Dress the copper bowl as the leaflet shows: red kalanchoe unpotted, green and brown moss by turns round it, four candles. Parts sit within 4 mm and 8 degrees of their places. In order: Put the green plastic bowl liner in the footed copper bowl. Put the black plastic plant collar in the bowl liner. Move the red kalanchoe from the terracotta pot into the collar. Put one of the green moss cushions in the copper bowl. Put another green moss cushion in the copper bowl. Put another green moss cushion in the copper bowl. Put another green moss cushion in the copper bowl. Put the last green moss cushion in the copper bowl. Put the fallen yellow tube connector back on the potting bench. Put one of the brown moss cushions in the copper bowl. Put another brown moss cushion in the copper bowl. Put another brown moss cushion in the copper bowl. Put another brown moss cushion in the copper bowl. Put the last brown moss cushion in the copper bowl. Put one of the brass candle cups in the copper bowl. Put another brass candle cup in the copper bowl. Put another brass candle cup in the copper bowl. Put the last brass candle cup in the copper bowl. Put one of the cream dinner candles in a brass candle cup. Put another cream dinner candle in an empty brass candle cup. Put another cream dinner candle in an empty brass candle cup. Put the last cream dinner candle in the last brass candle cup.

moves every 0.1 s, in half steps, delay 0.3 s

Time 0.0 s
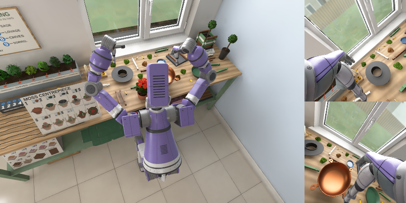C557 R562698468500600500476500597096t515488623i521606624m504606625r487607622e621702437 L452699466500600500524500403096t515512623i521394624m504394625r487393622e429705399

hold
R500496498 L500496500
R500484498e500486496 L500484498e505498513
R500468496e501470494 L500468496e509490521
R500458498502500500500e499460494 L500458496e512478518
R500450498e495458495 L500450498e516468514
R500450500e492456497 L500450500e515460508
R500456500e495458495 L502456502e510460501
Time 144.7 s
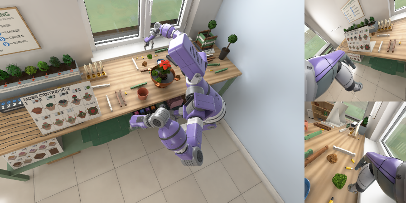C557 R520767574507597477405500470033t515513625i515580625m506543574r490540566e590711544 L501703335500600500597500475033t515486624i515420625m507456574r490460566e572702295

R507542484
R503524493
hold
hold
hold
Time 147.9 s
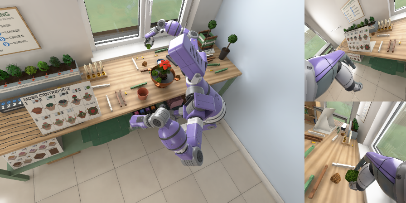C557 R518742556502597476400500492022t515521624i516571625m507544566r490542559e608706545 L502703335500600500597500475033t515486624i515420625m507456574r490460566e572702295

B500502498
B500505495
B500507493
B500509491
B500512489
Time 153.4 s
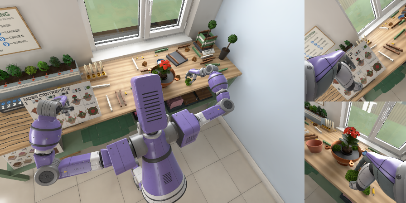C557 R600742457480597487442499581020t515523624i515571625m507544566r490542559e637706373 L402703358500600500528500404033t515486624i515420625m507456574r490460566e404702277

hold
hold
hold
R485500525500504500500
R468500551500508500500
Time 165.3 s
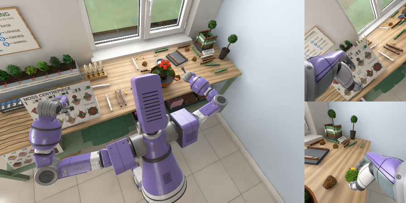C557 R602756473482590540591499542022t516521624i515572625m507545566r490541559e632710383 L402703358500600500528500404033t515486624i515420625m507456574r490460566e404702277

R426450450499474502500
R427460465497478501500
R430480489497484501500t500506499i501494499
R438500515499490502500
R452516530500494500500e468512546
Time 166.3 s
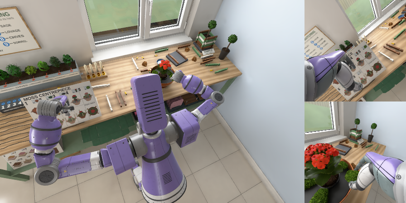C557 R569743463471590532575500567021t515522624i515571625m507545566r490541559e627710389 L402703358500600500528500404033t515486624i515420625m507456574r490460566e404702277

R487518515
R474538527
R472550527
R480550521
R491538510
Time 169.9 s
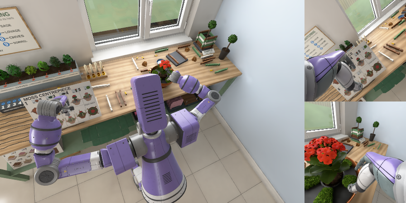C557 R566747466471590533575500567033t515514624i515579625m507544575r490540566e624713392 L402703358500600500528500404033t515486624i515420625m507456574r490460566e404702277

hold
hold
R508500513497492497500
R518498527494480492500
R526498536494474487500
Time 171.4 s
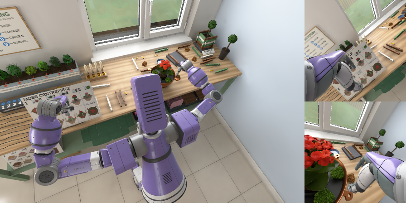C557 R582742482485598510532495595033t515514624i515579625m507544575r490540566e625710392 L402703358500600500528500404033t515486624i515420625m507456574r490460566e404702277

R525532540495470484500
R525558538497470484500
R525574533499474485500
R520570528498478487500
R513556519499484491500
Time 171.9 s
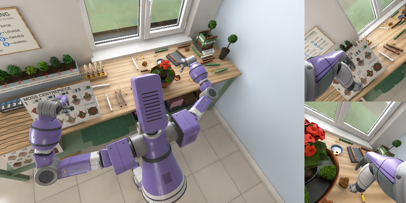C557 R590748493498600502502498600033t515514624i515579625m507544575r490540566e618711398 L402703358500600500528500404033t515486624i515420625m507456574r490460566e404702277

R507532511499492496500
R503510503501498498500
hold
R500500500
R498504499
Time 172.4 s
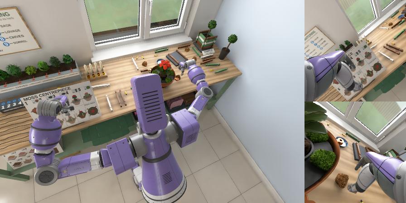C557 R594762498506600500487501599033t515514624i515579625m507544575r490540566e613716402 L402703358500600500528500404033t515486624i515420625m507456574r490460566e404702277

R487522500500498500500
R475542498
R470560496500498500500e495514503
R473566498500496500500
R485558499
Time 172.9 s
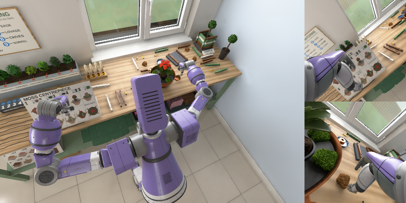C557 R592765498506600501486500599033t515514624i515579625m507544575r490540566e613717402 L402703358500600500528500404033t515486624i515420625m507456574r490460566e404702277

R496546499
R502522501
R502506501
hold
hold
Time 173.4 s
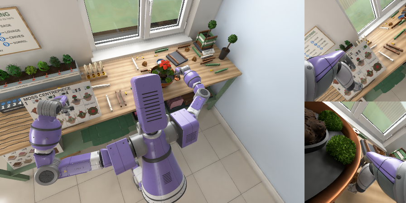C557 R588780498507600500484501599033t515514624i515579625m507544575r490540566e611721403 L402703358500600500528500404033t515486624i515420625m507456574r490460566e404702277

Rt500505500i500495500
R500500500
Rt500505500i500495500
Rt500504500i500495500
Rt500504500
Rt500504500i500496500
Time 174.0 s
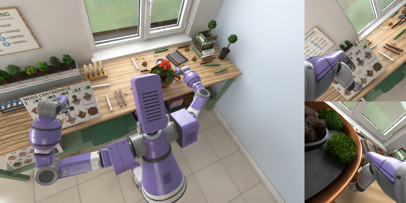C557 R588780498507600501484500599027t515517624i515575625m507544575r490540566e611722403 L402703358500600500528500404033t515486624i515420625m507456574r490460566e404702277

Rt500504500i500496500
Rt500504500i500496500
Rt499500500i500499500
Rt500504499i501496499m500500498r500500499
Rm500500497r500500497
Rt500505499i500495499m500500497
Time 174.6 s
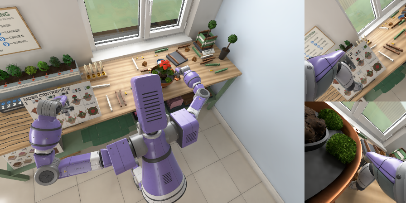C557 R588780498507600501484500599019t515522625i515570625m507544575r490540566e611722403 L402703358500600500528500404033t515486624i515420625m507456574r490460566e404702277

Rm500500497r500500497
Rm500500497r500501498
Rt501505499m500500497r500501498
R500484500
R500454500r500500499
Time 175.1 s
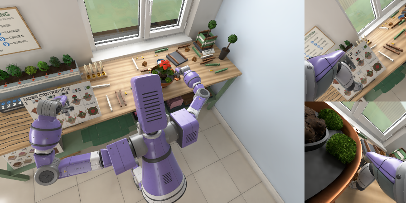C557 R588780498507600501484500599018t515523624i515569625m507544571r490540563e611722403 L402703358500600500528500404033t515486624i515420625m507456574r490460566e404702277

R502426494m500500499r500500499
R505412485501500498500
R514410471
R521416456500500500500t500505499i501495499m500500499r500500499
R524420447
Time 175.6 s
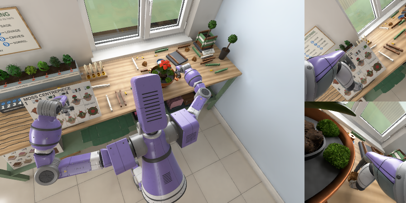C557 R588771498507600501484500599017t516524624i515569625m507544568r490541561e612719402 L402703358500600500528500404033t515486624i515420625m507456574r490460566e404702277

R525422443
R523432449
R520442458
R511464474
R504484489
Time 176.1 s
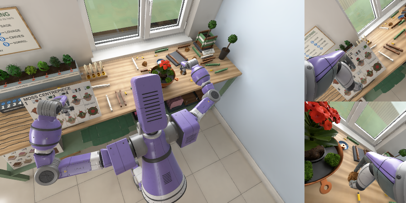C557 R593748486507600502485499599017t515524624i515568625m507544567r490541559e623711393 L403703358500600500528500404033t515486624i515420625m507456574r490460566e404702277

hold
hold
hold
B501499500
B503496498
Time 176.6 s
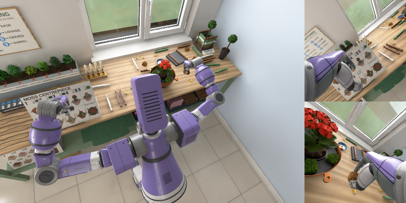C557 R596740480507600501484500599016t515525624i515568625m507544567r490541559e627709389 L402703358500600500528500404033t515486624i515420625m507456574r490460566e404702277

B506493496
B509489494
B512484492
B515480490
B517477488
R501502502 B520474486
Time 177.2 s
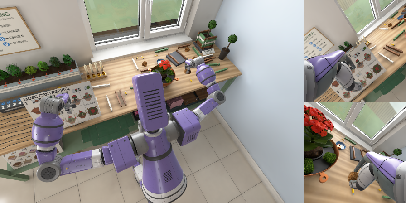C557 R600740482507600501486500599016t515525624i515568625m507544567r490541559e630709391 L405703362500600500527500404033t515486624i515420625m507456574r490460566e405702282

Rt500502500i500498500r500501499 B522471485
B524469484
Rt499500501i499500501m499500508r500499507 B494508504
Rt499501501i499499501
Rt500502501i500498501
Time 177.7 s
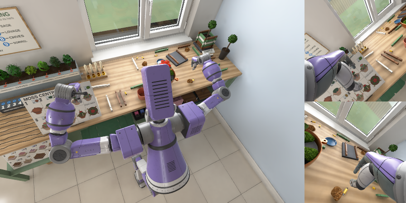C557 R616740493507600501490500600010t516529623i516564624m507544567r490541559e642709401 L415703383500600500523500403033t515486624i515420625m507456574r490460566e412702302

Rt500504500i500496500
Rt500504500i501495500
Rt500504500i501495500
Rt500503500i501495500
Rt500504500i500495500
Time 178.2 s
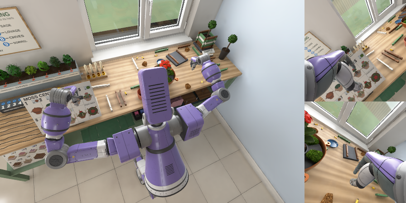C557 R611738489508600502489499599007t515531624i516562626m506543574r490540566e639709399 L411703377500600501524501403033t515486624i515420625m507456574r490460566e411702298

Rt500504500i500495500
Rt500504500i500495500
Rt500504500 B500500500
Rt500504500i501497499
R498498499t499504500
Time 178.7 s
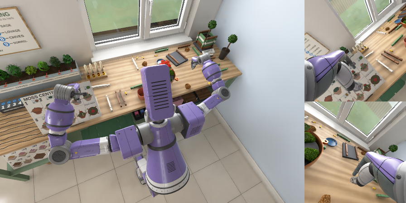C557 R613740492507600501489500599000t515536624i516555626m506544575r490541566e640709400 L414703380500600500523500403033t515486624i515420625m507456574r490460566e411702299

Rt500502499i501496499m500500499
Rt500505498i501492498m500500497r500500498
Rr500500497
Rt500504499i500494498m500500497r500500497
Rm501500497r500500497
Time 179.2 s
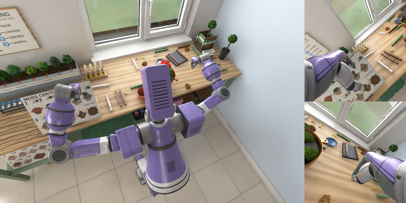C557 R613740492507600501489500599000t515540625i517553626m506544575r490541566e640709400 L414703380500600500523500403033t515486624i515420625m507456574r490460566e411702299

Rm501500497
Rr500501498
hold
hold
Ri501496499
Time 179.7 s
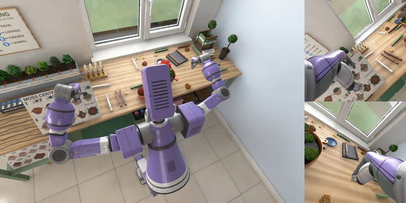C557 R613740492507600501489500599000t515539625i517551625m507544570r490541562e640709400 L414703380500600500523500403033t515486624i515420625m507456574r490460566e411702299

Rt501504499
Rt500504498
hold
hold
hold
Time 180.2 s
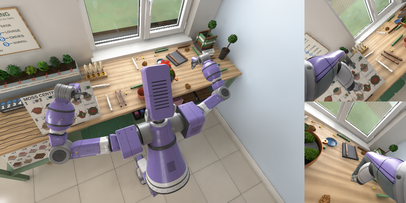C557 R613740492507600501489500599000t515539625i517551625m507544569r490542561e640709400 L414703380500600500523500403033t515486624i515420625m507456574r490460566e411702299

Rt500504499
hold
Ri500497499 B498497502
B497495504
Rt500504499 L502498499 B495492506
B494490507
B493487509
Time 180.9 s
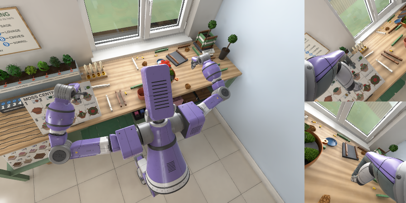C557 R613740492507600501489500599000t515539624i517550625m507544569r490542561e640709400 L414703379500600500524500403033t515486624i515420625m507456574r490460566e412702299

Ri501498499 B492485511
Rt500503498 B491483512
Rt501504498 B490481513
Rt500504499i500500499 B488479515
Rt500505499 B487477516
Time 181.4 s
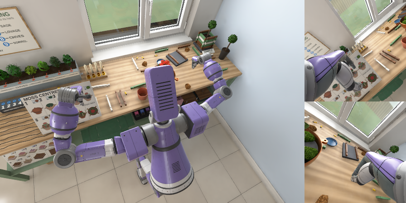C557 R615740493507600501486500599000t515539624i517550625m507544569r490542561e644709402 L419703374500600500527500404033t515486624i515420625m507456574r490460566e419702294

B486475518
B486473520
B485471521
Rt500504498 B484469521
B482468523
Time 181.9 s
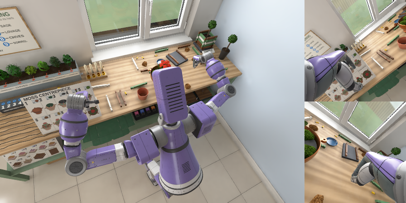C557 R618740496507600502481500598000t515538624i517548625m507544569r490542561e652709407 L429703366500600500532500405033t515486624i515420625m507456574r490460566e434702286

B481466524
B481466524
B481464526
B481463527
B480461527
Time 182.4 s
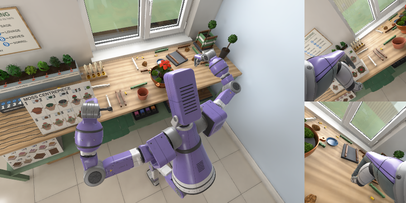C557 R622740500507600502472500596000t515537624i517548625m507544569r490542561e664709414 L445703355500600500540500408033t515486624i515420625m507456574r490460566e456702275

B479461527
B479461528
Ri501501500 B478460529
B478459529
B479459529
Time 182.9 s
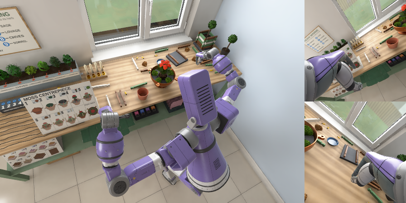C557 R626740506507600503463500593000t515537624i517548625m507544569r490542561e676709425 L465703344500600500549500413033t515486624i515420625m507456574r490460566e484702266

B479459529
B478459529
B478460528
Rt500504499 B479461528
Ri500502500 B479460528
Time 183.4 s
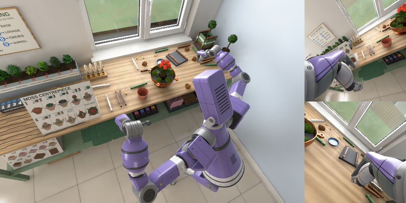C557 R630740513506600504453500588000t515537624i518548625m507544569r490542561e689709437 L487703333500600500558500419033t515486624i515420625m507456574r490460566e515702258

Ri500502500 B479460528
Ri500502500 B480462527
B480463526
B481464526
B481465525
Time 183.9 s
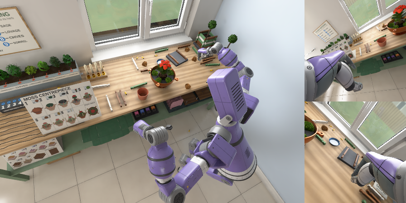C557 R633740519506600504444500583000t515537624i519549625m507544569r490542561e700709451 L510703326500600500567500426033t515486624i515420625m507456574r490460566e546702254

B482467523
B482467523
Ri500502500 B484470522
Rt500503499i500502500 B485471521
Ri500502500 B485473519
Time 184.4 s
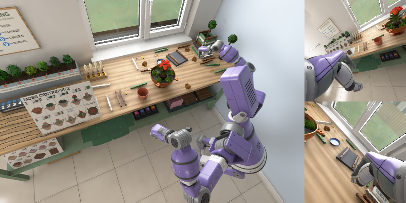C557 R635740526506600505436500577000t515537624i519549625m507544569r490542561e708709464 L532703321500600500574500432033t515486624i515420625m507456574r490460566e574702253

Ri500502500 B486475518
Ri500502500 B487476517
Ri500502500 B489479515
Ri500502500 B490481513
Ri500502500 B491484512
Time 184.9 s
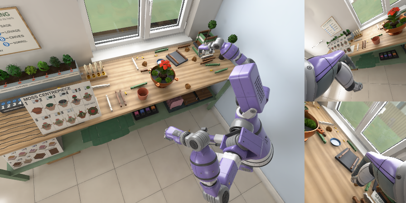C557 R636740531505600505430500571000t515537624i519549625m507544569r490542561e714709475 L549703319500600500579500438033t515486624i515420625m507456574r490460566e597702254

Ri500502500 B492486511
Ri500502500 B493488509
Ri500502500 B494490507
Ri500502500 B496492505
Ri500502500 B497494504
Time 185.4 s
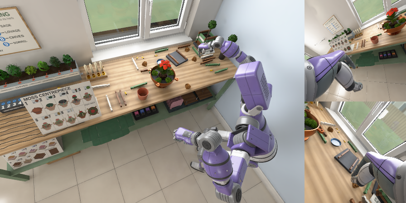C557 R636740534505600505427500568000t515537624i519549625m507544569r490542561e717709482 L560703318500600500582500442033t515486624i515420625m507456574r490460566e611702256

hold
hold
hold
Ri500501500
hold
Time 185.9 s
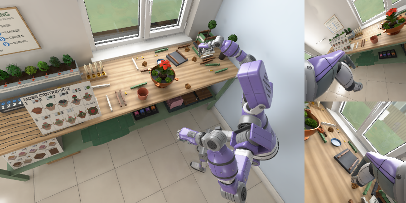C557 R637740536505600505425500567000t515537624i519549625m507544569r490542561e718709485 L564703319500600500583500444033t515486624i515420625m507456574r490460566e617702257

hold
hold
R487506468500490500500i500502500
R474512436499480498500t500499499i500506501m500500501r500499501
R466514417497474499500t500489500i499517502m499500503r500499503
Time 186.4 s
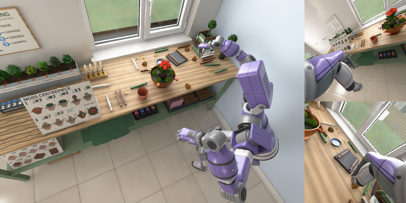C557 R637740536505600506425500567000t515537624i519548625m507544569r490542561e718709485 L564703318500600500583500444033t515486624i515420625m507456574r490460566e616702257

R460516407496472498500t500483500i498525502m499500505r500499505
R460518402496470498500t500484501i497525501
R459518401497468499500t500491500i498512499m500500503
R461518404497470499500t500497500
R459518401496470498500t500501500i499498499
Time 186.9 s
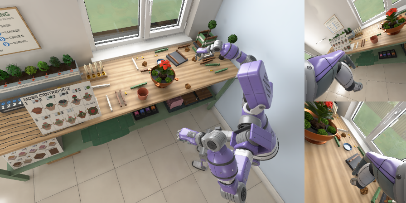C557 R630743519505600505415501552009t515529624i518562627m506543572r490540564e719710485 L564703318500600500583500444033t515486624i515420625m507456574r490460566e616702257

R459518405496470498500t500501500e473506505
R457520402496468498500
R460518402496468498500
R460518402494470499500
R461518404494470499500
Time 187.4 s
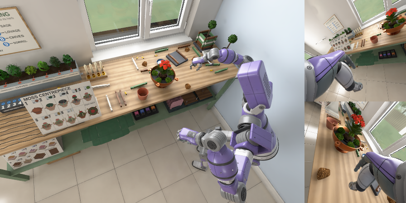C557 R619748492505600505403504526023t515521624i515573626m506543574r490540566e714712486 L564703318500600500583500444033t515486624i515420625m507456574r490460566e616702257

R460518402497470499500t500501501
R459518401497470499500e436514496
R459518405496470498500t500501500e435512494
R462520406497470499500e431516489
R463526408497472499500e435520487
